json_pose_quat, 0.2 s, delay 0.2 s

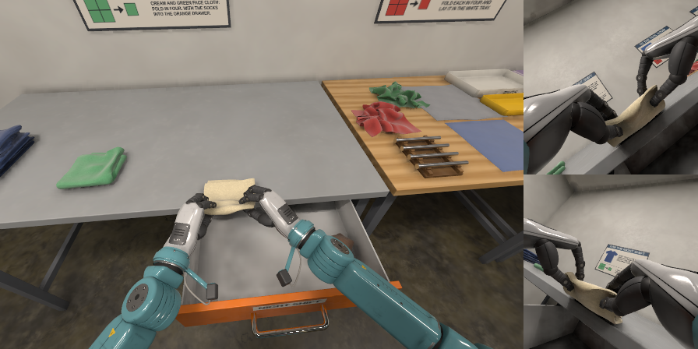R 501 -4 863, 56 64 -53, 54 19 82, 5, tips 16 37 124, 21 57 126, 5 57 126. L 500 84 864, 77 -27 -57, -57 9 -81, 5, tips 15 -33 125, 22 -52 126, 4 -53 127. Base. Head -6 46. Camera 171 -8 1307, 69 -7 -72, -10 -99 0
{"right": {"position": [0.501, -0.004, 0.863], "rotation": [0.105, 0.421, 0.765, 0.475], "gripper": 0.005, "thumb": [0.016, 0.037, 0.124], "index": [0.021, 0.057, 0.126], "middle": [0.005, 0.057, 0.126]}, "left": {"position": [0.500, 0.084, 0.864], "rotation": [0.246, -0.548, 0.698, -0.390], "gripper": 0.005, "thumb": [0.015, -0.033, 0.125], "index": [0.022, -0.052, 0.126], "middle": [0.004, -0.053, 0.127]}, "base": [0.000, 0.000, 0.000], "head": [-0.101, 0.799]}

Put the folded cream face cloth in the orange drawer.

{"right": {"position": [0.481, -0.001, 0.872], "rotation": [0.101, 0.424, 0.768, 0.469], "gripper": 0.000, "thumb": [0.020, 0.077, 0.102], "index": [0.019, 0.030, 0.112], "middle": [0.005, 0.043, 0.118]}, "left": {"position": [0.481, 0.086, 0.872], "rotation": [0.242, -0.550, 0.699, -0.387], "gripper": 0.000, "thumb": [0.021, -0.075, 0.103], "index": [0.018, -0.025, 0.111], "middle": [0.006, -0.036, 0.117]}, "head": [-0.102, 0.801]}
